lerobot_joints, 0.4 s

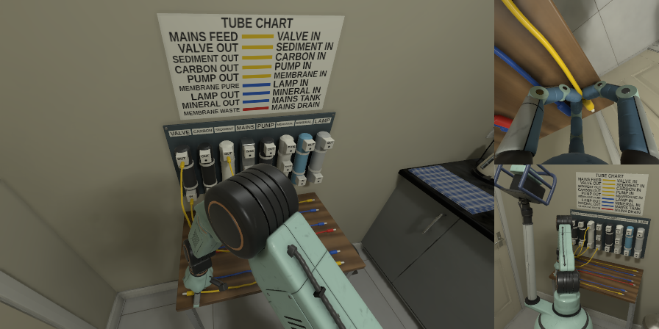R joints -37 42 107 12 22 -94, 346 330 800, -6 16 -99, -48 86 16, 1, tips 0 0 130, 11 11 131, -8 4 130. Torso joints 281. Base. Head -8 36. Camera 59 198 1547, 80 -11 -59, -14 -99 0
{"j1.pos": -36.7, "j2.pos": 42.3, "j3.pos": 107.4, "j4.pos": 12.4, "j5.pos": 22.0, "j6.pos": -94.3, "grip.pos": 1, "thumb_x.pos": 0.0, "thumb_y.pos": -0.5, "thumb_z.pos": 130.4, "index_x.pos": 11.4, "index_y.pos": 10.9, "index_z.pos": 131.5, "middle_x.pos": -8.2, "middle_y.pos": 4.5, "middle_z.pos": 130.2, "t1.pos": 280.8, "forward.pos": 0.0, "left.pos": 0.0, "turn_left.pos": 0.0, "pan.pos": -8.1, "tilt.pos": 36.0}

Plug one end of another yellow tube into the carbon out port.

{"j1.pos": -37.1, "j2.pos": 41.3, "j3.pos": 107.4, "j4.pos": 11.8, "j5.pos": 22.9, "j6.pos": -93.2, "grip.pos": 15, "thumb_x.pos": 0.0, "thumb_y.pos": 19.5, "thumb_z.pos": 111.0, "index_x.pos": -17.0, "index_y.pos": -10.1, "index_z.pos": 100.1, "middle_x.pos": 16.2, "middle_y.pos": -9.6, "middle_z.pos": 101.7, "t1.pos": 280.8, "forward.pos": 0.1, "left.pos": 0.0, "turn_left.pos": 0.0, "pan.pos": -8.0, "tilt.pos": 36.0}
